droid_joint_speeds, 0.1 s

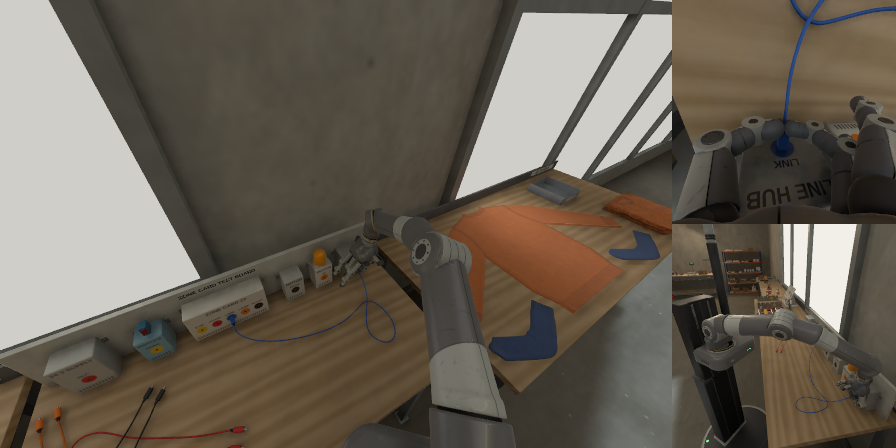R joints -2 72 28 54 -36 71 -133, 729 237 51, -10 19 -98, -69 70 21, 0, tips 0 -12 157, 30 95 177, 0 10 159, -30 95 177. Torso joints 869. Base. Camera 19 172 899, 75 17 -63, 22 -98 0

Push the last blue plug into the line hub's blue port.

[0.00, -0.01, 0.00, -0.02, 0.00, 0.04, -0.02, 1.00, 0.000, 0.000, 0.000, 0.000, 0.000, 0.000, 0.000, 0.000, 0.000, 0.000, 0.000, 0.000, 0.001, 0.000, 0.000, 0.00]
